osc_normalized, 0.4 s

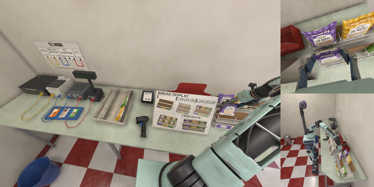R 516 -473 175, 32 0 -95, -3 -100 -1, 90. Base. Camera 1 145 726, 71 8 -70, 12 -99 0

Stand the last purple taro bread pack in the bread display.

[-0.089, 0.006, -0.242, -0.014, -0.001, 0.001, -0.29, 0.000, 0.000, 0.000]
